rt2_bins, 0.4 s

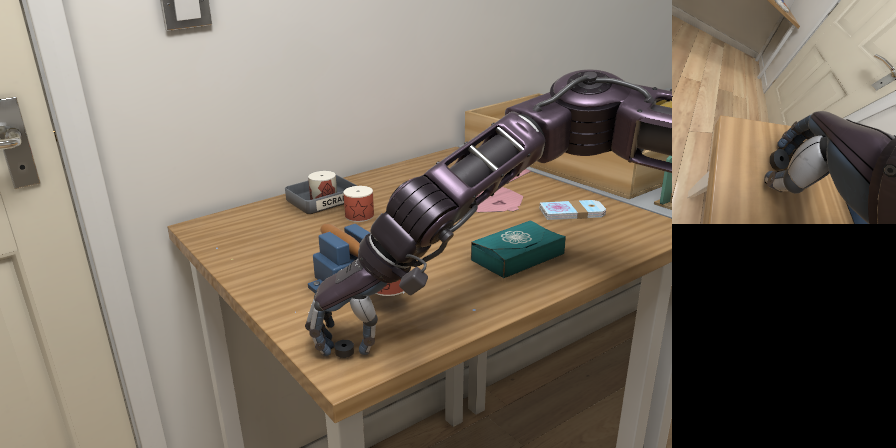R 501 193 15, 0 0 -100, 77 64 0, 33, tips 13 15 104, 18 62 105, 3 60 106, -11 64 103, -23 61 92. Base. Camera 8 613 476, 69 -59 -41, -67 -74 -7

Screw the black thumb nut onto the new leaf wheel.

0 128 128 128 128 128 128 195 128 132 128 128 123 128 128 122 128 128 122 128 128 123 128 128 128 128
